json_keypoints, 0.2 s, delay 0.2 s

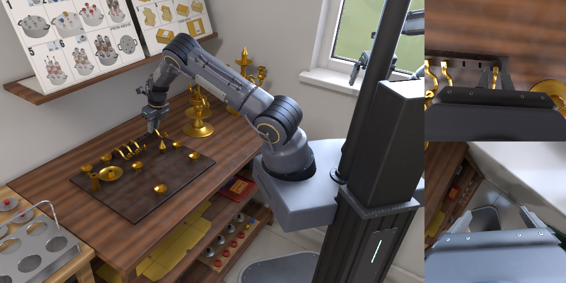R 307 -271 304, 25 -5 -97, -17 -99 0, 110. L 551 511 58, 18 14 -97, 62 -78 0, 24. Base. Camera -704 604 799, 81 -23 -54, -25 -97 3
{"right": {"points": [276.4, -265.3, 420.0, 318.2, -206.8, 304.0, 295.8, -334.8, 304.2]}, "left": {"points": [529.5, 494.0, 174.5, 565.0, 493.4, 57.8, 537.7, 527.9, 57.6]}, "base": [0.0, 0.0, 0.000]}

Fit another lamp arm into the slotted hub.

{"right": {"points": [276.3, -265.3, 419.9, 318.1, -206.8, 304.0, 295.7, -334.9, 304.1]}, "left": {"points": [530.0, 494.0, 172.9, 557.8, 502.6, 56.1, 545.4, 518.3, 56.0]}}
